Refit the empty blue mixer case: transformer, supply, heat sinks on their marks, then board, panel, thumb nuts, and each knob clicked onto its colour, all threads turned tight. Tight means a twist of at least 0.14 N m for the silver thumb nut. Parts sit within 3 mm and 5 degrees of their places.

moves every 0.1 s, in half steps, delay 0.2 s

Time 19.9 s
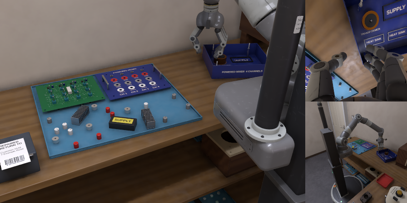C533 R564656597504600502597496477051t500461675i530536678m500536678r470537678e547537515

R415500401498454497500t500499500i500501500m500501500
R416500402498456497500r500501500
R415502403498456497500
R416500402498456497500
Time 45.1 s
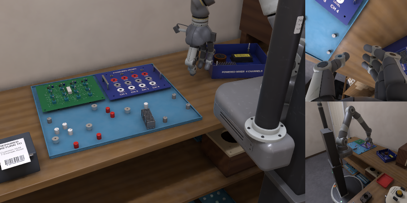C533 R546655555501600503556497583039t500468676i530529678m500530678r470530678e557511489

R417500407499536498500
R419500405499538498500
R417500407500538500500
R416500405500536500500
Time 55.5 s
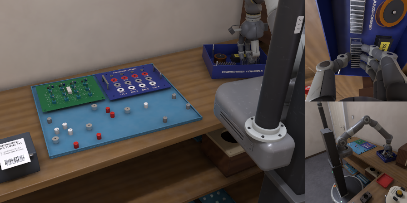C533 R614669605510600499494502600023t500476675i530523678m500522678r470522678e588538531

hold
R500502500
R497500502
R495500503
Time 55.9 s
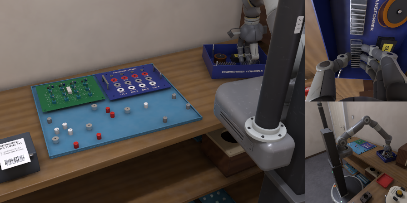C533 R614671604511599499494502600023t500476675i530523678m500522678r470522678e587539532

R494500502502498499500
R493502500506498501500
R496504498506500505500
R501508497507500510500
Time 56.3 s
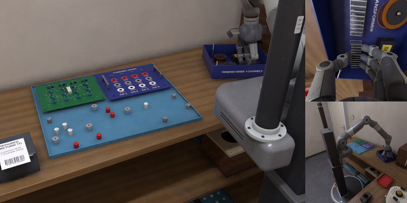C533 R613671605511599500493501600023t500476675i530523678m500522677r470522678e586539532

R505510497506500513500
R505510497505502511500
hold
R500506500501500502500
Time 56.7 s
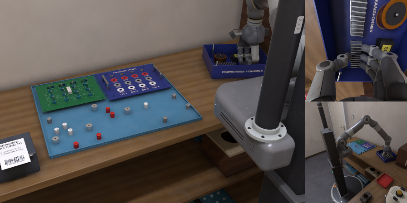C533 R614672604503600505493495600023t500476675i530522677m500522677r470522678e591537530

hold
hold
R500508500t500516494i500491497m500491497r500491497
R500512500t500499500i500499500m500499500r500499500
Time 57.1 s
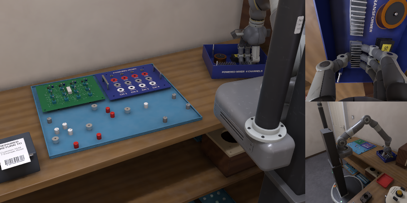C533 R614672604501600506493494600023t500476675i530522677m500522677r470522678e594536530

R500510500499500498500t500499500i500501500m500501500r500501500
Rt500498500i500503500m500503500r500503500
R500504500t500498500i500503500m500503500r500503500
R498498501
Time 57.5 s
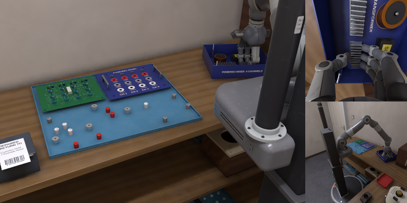C533 R614673604502600506493494600027t500473675i530524678m500524678r470524678e594537530

R499490503
R500482500
R499468498
R493456497498498501500
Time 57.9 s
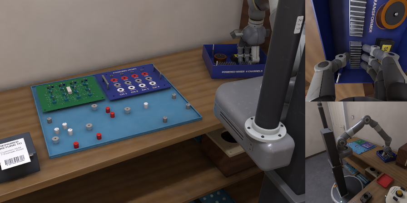C533 R613672604502600506493494600032t500471675i530526678m500526678r470526678e593537530

R481444494498494501500i500501500m500501500r500502500
R469438490500492500500m500502500
R472448490499492498500t500499500i500501500
R480466492499494498500i500501500
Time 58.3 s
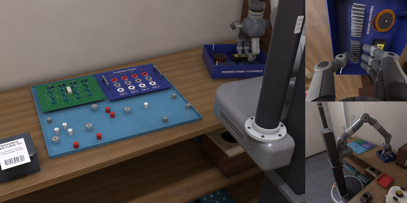C533 R611662603501600506490495599032t500471675i530527678m500526678r470527678e592531526

R491486497
hold
hold
hold
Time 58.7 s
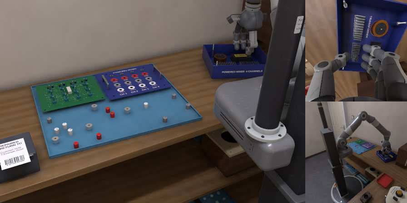C533 R607655602502600506487495599034t500470675i530527678m500528678r470528678e590525522

Rt500496502i500506502m500503502r500505501
Rt500481506i500524505m500518505r500522504
Rt500459506i500554501m500540505r500555502
Rt500446500i500579484m500552500r500580484
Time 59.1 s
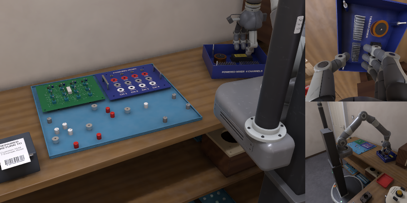C533 R607655602502600505487495599039t500468677i530531679m500530679r470531679e590526522

Rt500458496i500569476m500544495r500570475
Ri500542478r500541478
Rt500486495i500517488r500517488
Ri500507494r500507495
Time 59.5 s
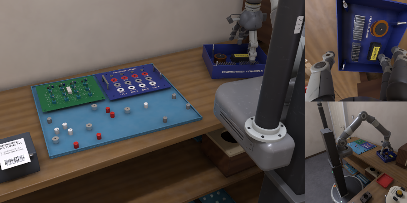C533 R607655602502600505487495599145t500417680i530614665m500585680r470614665e590526522

Rt500495498m500501499
R493490497500498500500t500506499m500492500
R482472495500494500500t500511500m500488500
R454468486500486500500t500511499m500489499
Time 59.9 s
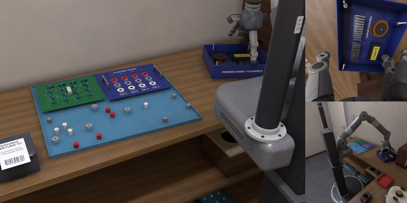C533 R607655602502600505487495599152t500408676i530624657m500590678r470624658e590526522

R417484474499476498500t500509499m500490499
R391502465501470497500t500507499m500489499
R380506463501466497500t500506500m500488500
R378506460499464498500t500506500m500488500
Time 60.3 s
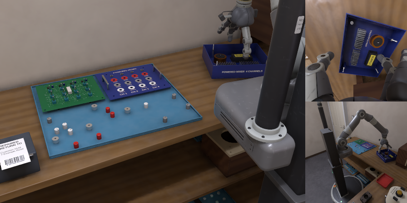C533 R593651598502600506473495596129t500422676i530625657m500574678r470623658e586521517

R378506460499464498500t500507500m500487500
R376506461502464499500t500508500m500488500
R376506461502464499500t500508499m500488500
R376506461499464498500t500509499m500488500
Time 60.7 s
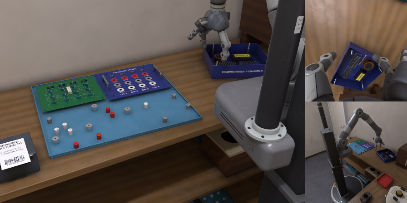C533 R566652589502600507448495585106t500429676i530625657m500558678r470623658e576518512

R378508460499464498500t500509500m500488500
R376508461502464499500t500510500m500495500
R376506461502466499500t500510500m500496500
R378506460500466500500t500510500e448514484
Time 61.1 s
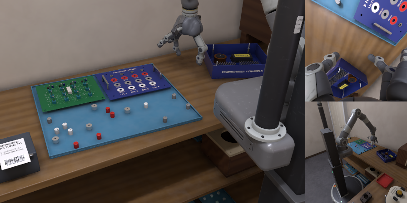C533 R538654580501600507426496567082t500439676i530625657m500544678r470623658e566518508

R378508460500464500500t500510500
R376506461503464501500t500503500i500499501m500494499
R376506461503464501500t500513499i500495505m500478496r500499501
R378506460502464499500t500505500i500500501m500501500r500501498
